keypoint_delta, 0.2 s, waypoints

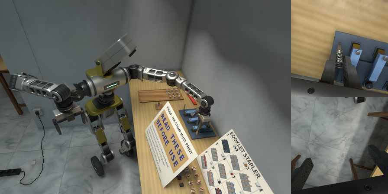R -342 681 601, 0 100 0, 79 0 61, 110. L 394 885 814, 0 100 0, -18 0 98, 15. Base. Camera 1009, 2 63 78, 100 -4 0

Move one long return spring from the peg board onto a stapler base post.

R500500500 L500513500501500494499500506 B500500500
